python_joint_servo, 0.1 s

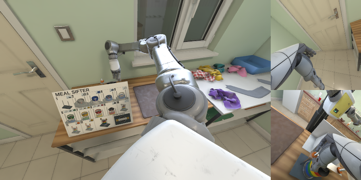R joints 72 72 -85 63 -52 102 43, 561 -426 184, 0 0 -100, -78 63 0, 14, tips 16 29 122, 17 72 124, 7 46 78, -11 44 69. L joints 14 81 20 132 80 -94 42, 490 449 372, 0 0 -100, -100 0 0, 104, tips 9 10 133, 25 -112 135, 6 -113 135, -11 -113 131. Torso joints 706. Base. Head -51 45. Camera 105 -63 627, 44 -55 -71, -78 -62 0
right.servo_j([1.253, 1.251, -1.477, 1.108, -0.914, 1.779, 0.752])
right.gripper.move(0.014)
right.move_thumb(0.016, 0.029, 0.122)
right.move_index(0.017, 0.072, 0.124)
right.move_middle(0.007, 0.046, 0.078)
right.move_ring(-0.011, 0.044, 0.069)
left.servo_j([0.245, 1.414, 0.352, 2.310, 1.394, -1.643, 0.738])
left.gripper.move(0.104)
left.move_thumb(0.009, 0.010, 0.133)
left.move_index(0.025, -0.112, 0.135)
left.move_middle(0.006, -0.113, 0.135)
left.move_ring(-0.011, -0.113, 0.131)
torso.move(0.706)
base.move(0.000, 0.000, 0.000)
head.move(-0.898, 0.787)

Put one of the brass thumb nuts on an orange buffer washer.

right.servo_j([1.264, 1.256, -1.474, 1.110, -0.912, 1.792, 0.758])
right.gripper.move(0.015)
right.move_middle(0.007, 0.047, 0.079)
right.move_ring(-0.011, 0.044, 0.071)
head.move(-0.895, 0.786)
